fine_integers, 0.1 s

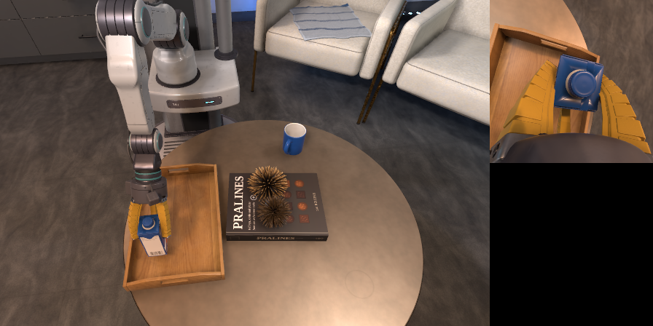R 585 -76 543, 57 -8 -82, 40 -84 36, 63. Camera 998 127 1258, -66 7 -75, 12 99 -1
58468,-7596,54304,26813,7377,8116,6302

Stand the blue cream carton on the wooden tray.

58410,-7583,54384,26820,7393,8156,5753
